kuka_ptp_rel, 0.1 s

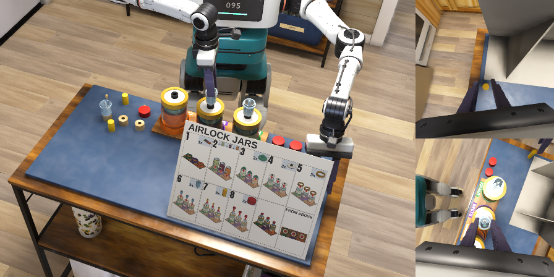R joints 122 24 -103 90 -58 84 159, 454 -57 235, 2 12 -99, 99 -11 0, 34. L joints 93 27 -96 47 89 -70 18, 712 283 91, 34 -1 -94, -4 -100 0, 37. Torso joints 378. Base. Camera 1689 -67 1318, -69 0 -73, -4 100 4

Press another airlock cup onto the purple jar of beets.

R: PTP_REL {A1 0.43, A2 -0.09, A3 0.34, A4 -0.78, A5 0.43, A6 0.85, A7 -0.38}
R: GRIP(20.7)
L: PTP_REL {A1 0.00, A2 -0.04, A3 0.00, A4 -0.06, A5 0.00, A6 -0.01, A7 -0.01}
